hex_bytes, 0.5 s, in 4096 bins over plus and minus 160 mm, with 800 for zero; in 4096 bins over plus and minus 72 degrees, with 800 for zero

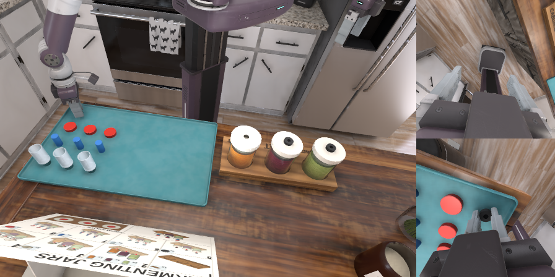R -417 616 621, -1 100 0, -38 0 93, 24. L 492 341 766, 0 100 0, -77 0 -63, 94. Base. Camera 641, 6 76 64, 100 -8 0

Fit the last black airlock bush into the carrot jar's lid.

6F371967780280A794DA2800800800800800800000800800800
